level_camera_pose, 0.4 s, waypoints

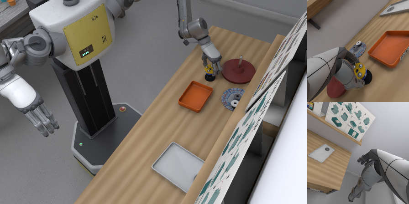R -379 691 512, 0 100 0, 73 0 -68, 104, tips 9 -10 133, 25 112 135, 7 113 135, -11 113 131. L 215 1128 1085, 4 100 -5, -63 6 78, 47, tips 13 -19 134, 26 -82 135, 7 -81 135, -11 -47 60. Base. Camera 1187, -6 78 62, 100 7 0
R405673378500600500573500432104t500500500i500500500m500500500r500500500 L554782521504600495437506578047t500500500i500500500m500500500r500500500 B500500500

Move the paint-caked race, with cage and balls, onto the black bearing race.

L554784521504600495437506578032t500481497i498508499m500510498
